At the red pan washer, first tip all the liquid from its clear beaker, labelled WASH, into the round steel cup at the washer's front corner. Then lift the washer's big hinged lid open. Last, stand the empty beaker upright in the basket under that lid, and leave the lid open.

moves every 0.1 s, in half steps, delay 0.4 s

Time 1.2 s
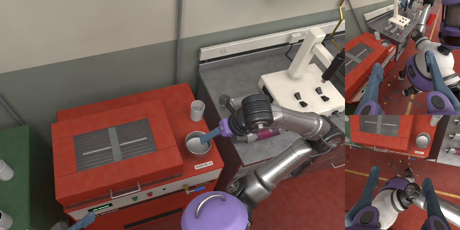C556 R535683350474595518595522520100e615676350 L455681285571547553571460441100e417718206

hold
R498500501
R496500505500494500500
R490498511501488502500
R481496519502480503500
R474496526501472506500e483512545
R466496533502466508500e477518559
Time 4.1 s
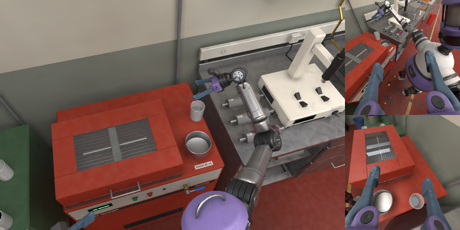C556 R530745449417555506520519596100e606757385 L455681285571547553571460441100e417718206

R564558505507508489500
R546538502505506492500
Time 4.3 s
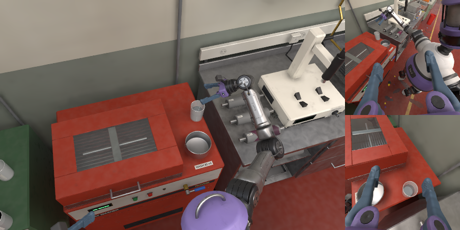C556 R544763456420558516527510596100e611765376 L455681285571547553571460441100e417718206

R523520500
hold
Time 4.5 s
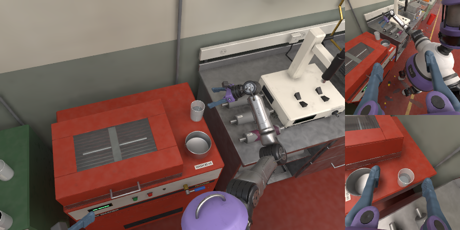C556 R552770457423561520530506595100e613767374 L455681285571547553571460441100e417718206

R500500500499500498500
hold
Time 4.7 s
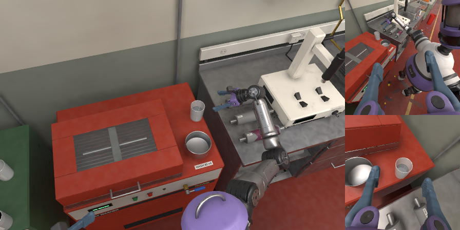C556 R561778458427563525533501594100e616770369 L455681285571547553571460441100e417718206

hold
R481530507
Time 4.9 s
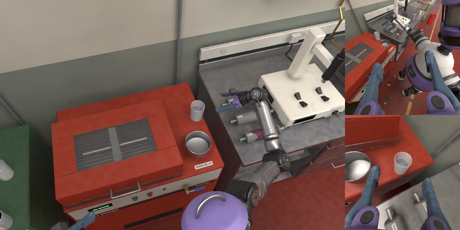C556 R563780458427564526534500594100e616770368 L455681285571547553571460441100e417718206

R461562517
R450580521
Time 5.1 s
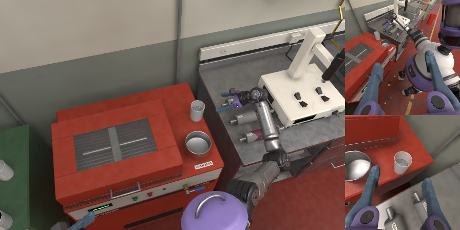C556 R563780458428564526534500594100e616770369 L455681285571547553571460441100e417718206

R444584523
R437580524
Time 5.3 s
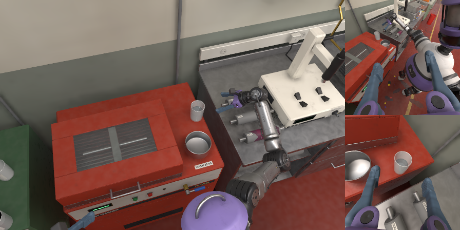C556 R563780458428564526534500594100e616770369 L455681285571547553571460441100e417718206

R433572525
R438560522
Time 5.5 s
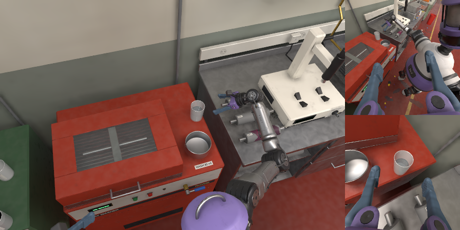C556 R557789460428564525533500594100e613772370 L455681285571547553571460441100e417718206

R446548519
R457536515
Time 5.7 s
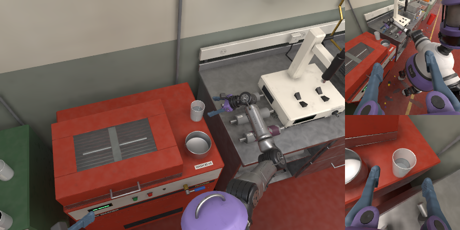C556 R551798463428564525533501594100e609773372 L455681285570547553571460441100e417718206

R465528512
R481516507
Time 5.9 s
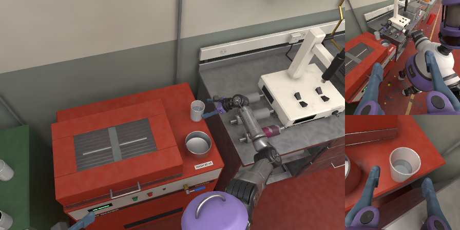C556 R544806466428564525533500594100e605775375 L455681285570547553571460441100e417718206

hold
hold
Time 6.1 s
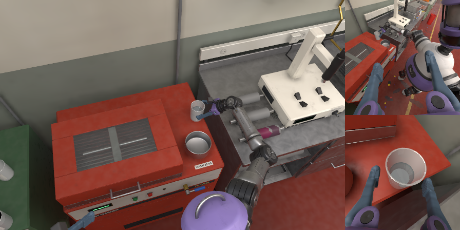C556 R538810468428564525534500594100e602775377 L455681285570547553571460441100e417718206

R500498500500500500475
hold
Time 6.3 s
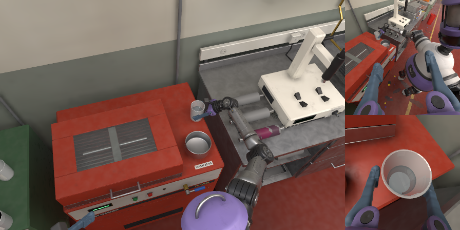C556 R536813468428564526534500594100e600776378 L455681285570547553571460441100e417718206

hold
hold
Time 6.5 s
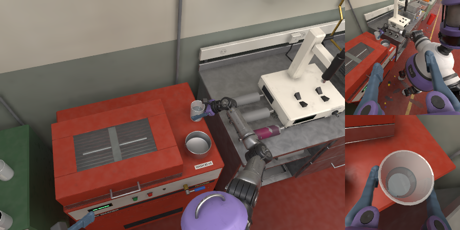C556 R535813469428564526534500594100e600776378 L455681285570547553571460441100e417718206

hold
hold
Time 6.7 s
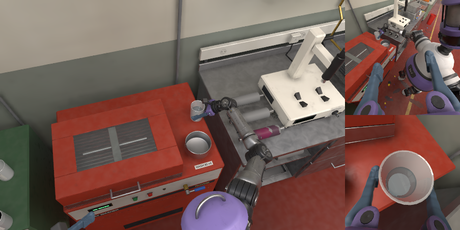C556 R535813469428564526534500594086e600776378 L455681285571547553571460441100e417718206

R501482497500500500493
R502458492502500499504
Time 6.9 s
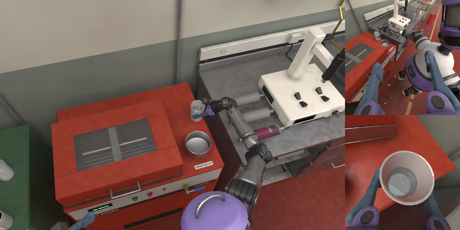C556 R535813469428564526534500594081e599776378 L455681285571547553571460441100e417718206

R503434486506498499500
R507424477511494498500
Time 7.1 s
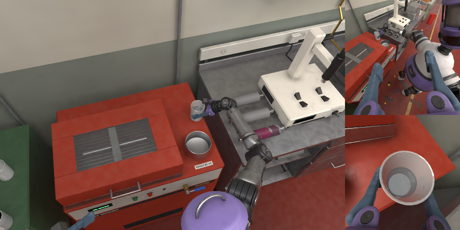C556 R535813469428564526534500594081e600776378 L455681285571547553571460441100e417718206

R510424463516492495500e533498473
R512434448520490495500e536510459
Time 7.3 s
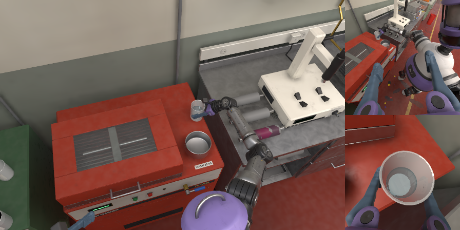C556 R535809468428564526534500594080e602775378 L455681285571547553571460441100e417718206

R516452438522488494500
R517472436520490495500
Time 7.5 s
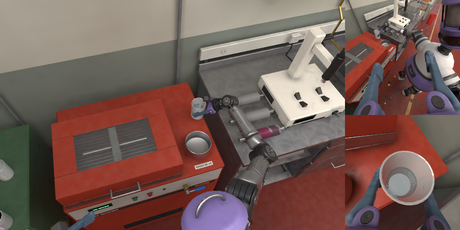C556 R536801466428564527532496595081e605773376 L455681285571547553571460441100e417718206

R514488442517492497500
R511498456511494498500
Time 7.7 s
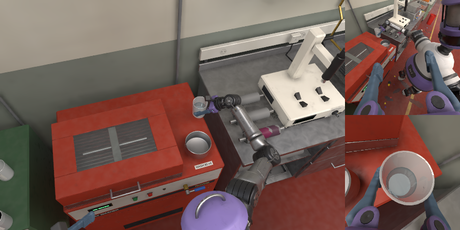C556 R537795462429564529530490595081e607773374 L455681285571547553571460441100e417718206

R505500478504496500500
R501500494502498499500
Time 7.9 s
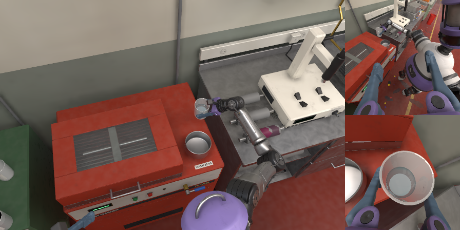C556 R539790453429563532525479595081e613776366 L455681285571547553571460441100e417718206

R500500500
hold
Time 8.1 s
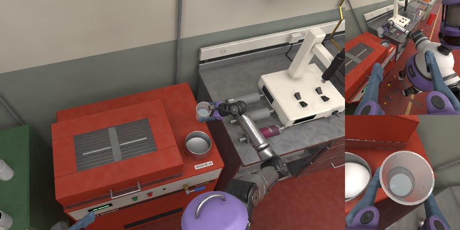C556 R540790448429562534522475594081e615778361 L455681285571547553571460441100e417718206

R501500497502500499500
R500502496512500497500
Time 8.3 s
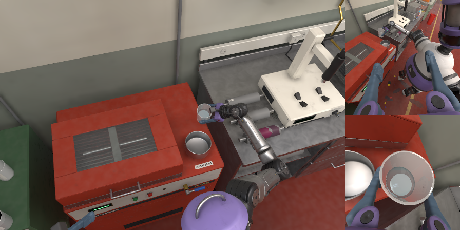C556 R540790447429562533522474594081e616778360 L455681285571547553571460441100e417718206

R498504492523500495500
R497504488532500495500
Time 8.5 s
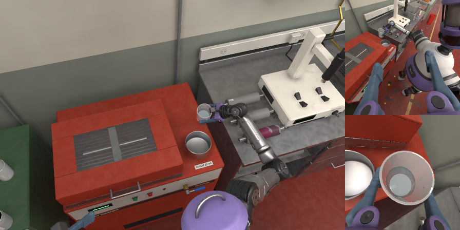C556 R540790447429562533521474594081e616778360 L455681285571547553571460441100e417718206

R498506485535500492500
R497508483535500492500
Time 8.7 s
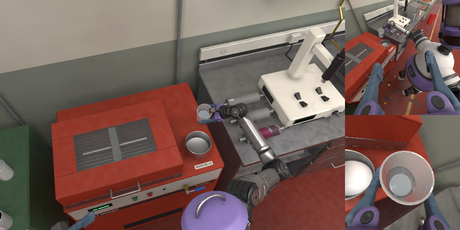C556 R540790447429562534521472594081e616778360 L455681285571547553571460441100e417718206

R496510482535498492500
R496510482535498492500
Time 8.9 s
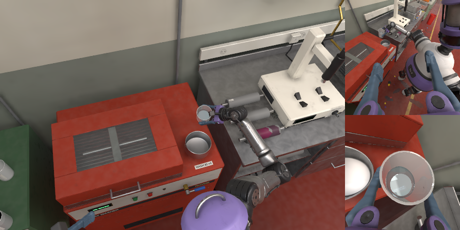C556 R540791446431560541521462590081e616780357 L455681285571547553571460441100e417718206

R497510483535500492500
R497506483537500491500
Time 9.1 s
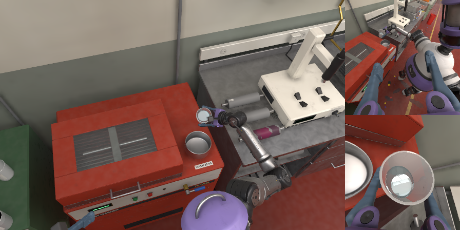C556 R540792444433556549519450584081e617782352 L455681285571547553571460441100e417718206

R497504483537500491500
R496502486535500492500
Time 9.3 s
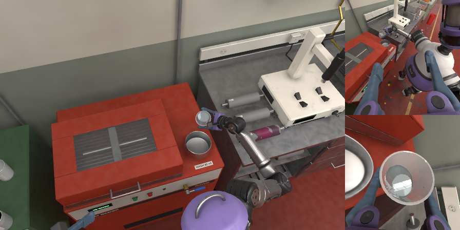C556 R539793442434550555517438577080e617785347 L455681285571547553571460441100e417718206

R497498488535500492500
R498496489533500492500
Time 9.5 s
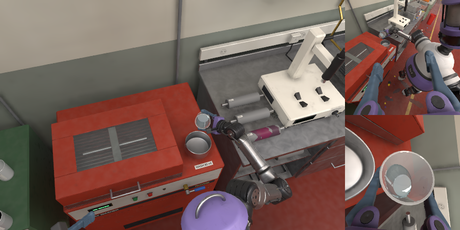C556 R539794441435544562515428567081e617788342 L455681285571547553571460441100e417718206

R498494489533500492500
R496490490531498493500
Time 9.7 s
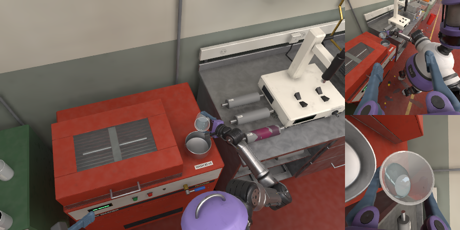C556 R538795439437535569512417554080e616791334 L455681285571547553571460441100e417718206

R498488492529500494500
R499488491529500494500
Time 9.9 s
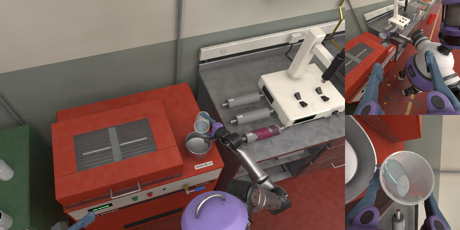C556 R538794438438528573510410543080e615792330 L455681285571547553571460441100e417718206

R498488489529500494500
R498486489529500494500
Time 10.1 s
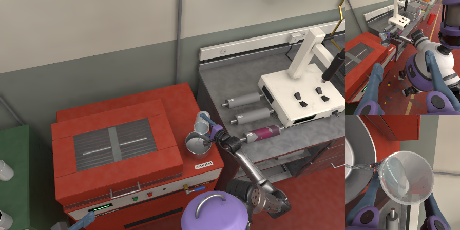C556 R538793436439521576507405531080e615793327 L455681285571547553571460441100e417718206

R498486489529500494500
R497486488531498493500
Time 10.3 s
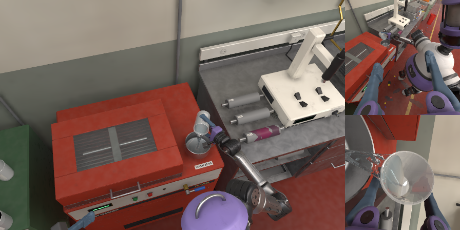C556 R538792436439513578505402521080e615793325 L455681285571547553571460441100e417718206

R496484486531498493500
R496480486529500494500
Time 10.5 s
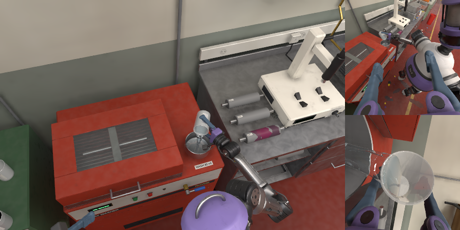C556 R537791435439508579503401512080e615793324 L455681285571547553571460441100e417718206

R496478486529500494500
R495476484529500494500
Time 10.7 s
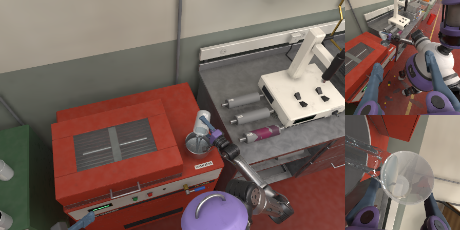C556 R537789433440501580500400501080e616792323 L455681285571547553571460441100e417718206

R495478484529500494500
R497480488525500494500e509492504
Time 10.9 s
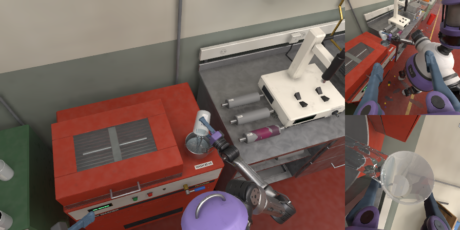C556 R537787432439491579497401486080e617791322 L455681285571547553571460441100e417718206

R499484491518500496500
R499490494511500498500
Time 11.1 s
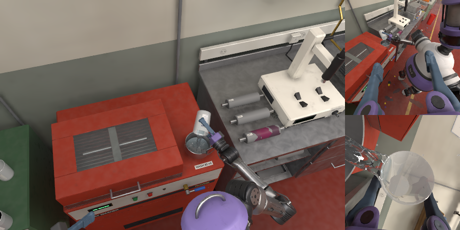C556 R536784430439484577495403475080e617791322 L455681285571547553571460441100e417718206

hold
R500500500
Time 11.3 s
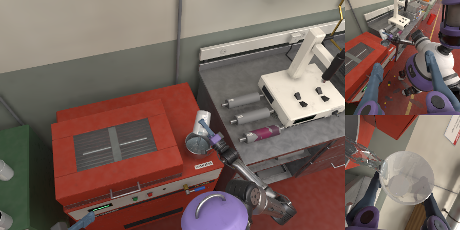C556 R536783429439479576493406468080e617791322 L455681285571547553571460441100e417718206

hold
hold
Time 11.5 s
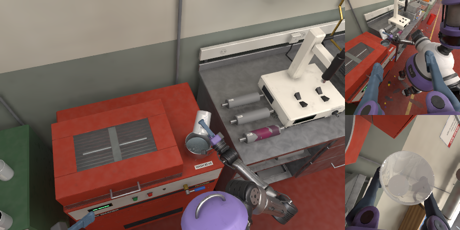C556 R536781428438475575491408462080e619790322 L455681285571547553571460441100e417718206

hold
hold
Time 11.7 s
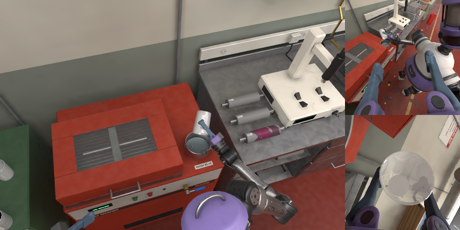C556 R536781427438474575492408462080e618790322 L455681285571547553571460441100e417718206

hold
R500500500497500499500
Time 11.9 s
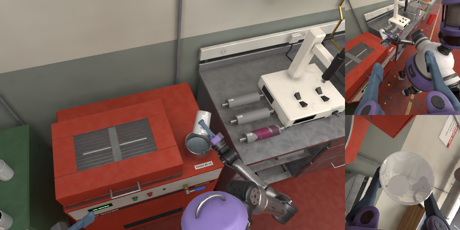C556 R536781428438475575492408462080e619790323 L455681285571547553571460441100e417718206

R501508506489500502500
R503516512480500505500
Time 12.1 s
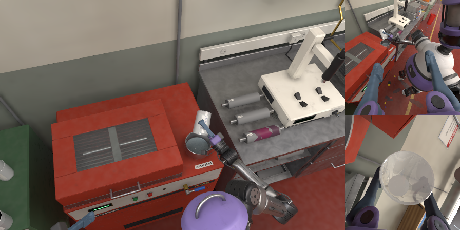C556 R536781428438475575492408462080e619790323 L455681285571547553571460441100e417718206

R503520517471500506500
R504522518465500508500
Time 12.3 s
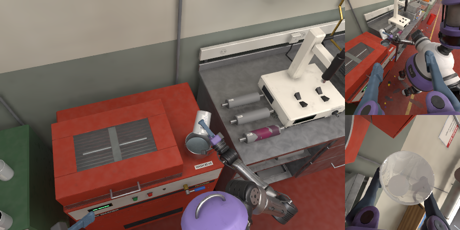C556 R536781428438475575492408462080e619790323 L455681285571547553571460441100e417718206

R504520518463500509500
R503518517463500509500
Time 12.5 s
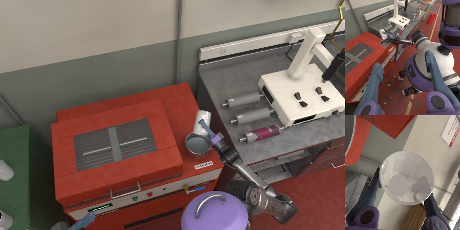C556 R536783429439479576493405469080e618790323 L455681285571547553571460441100e417718206

R502512518463502509500
R497506518464504510500
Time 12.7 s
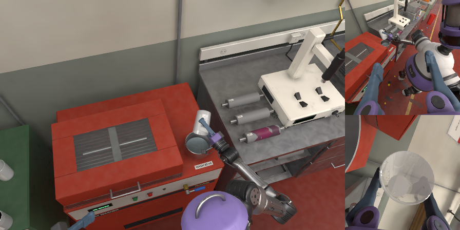C556 R537785431439488578496402482080e618791323 L455681285571547553571460441100e417718206

R489498521465506512500
R483490522466508514500
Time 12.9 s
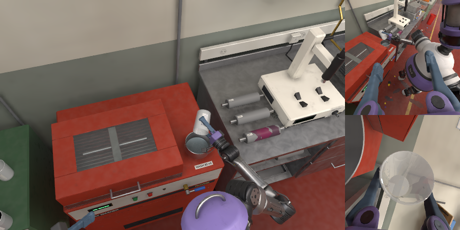C556 R537787433439497579499400496080e616792323 L455681285571547553571460441100e417718206

R480488524466508514500
R478490525466508516500
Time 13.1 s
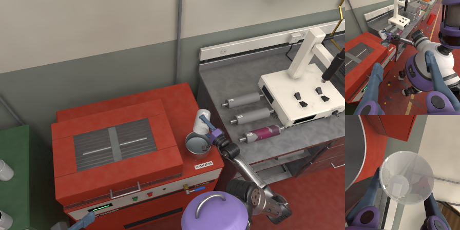C556 R537788435440506580503401510080e611796323 L455681285571547553571460441100e417718206

R476492526467508515500
R476494526466508514500
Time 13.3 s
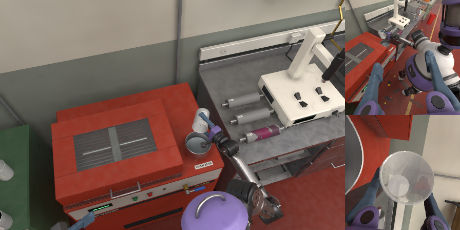C556 R535787437441511580507402519080e607799324 L455681285571547553571460441100e417718206

R476498526466508514500
R476500526467510515500
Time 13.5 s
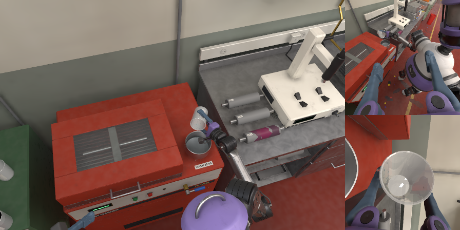C556 R532785440443520580516407534080e595805329 L455681285571547553571460441100e417718206

R475506525467510515500
R477512524466508514500
